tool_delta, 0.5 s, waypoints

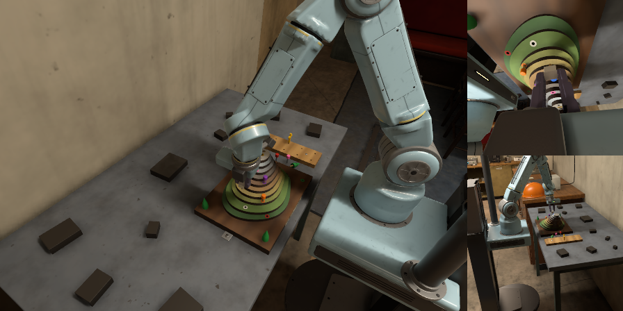R 59 530 526, 8 98 16, -86 -2 50, 18. Base. Camera 1445, 3 64 77, 100 -5 0

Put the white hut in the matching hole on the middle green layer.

R526476534501500503482 B500500500
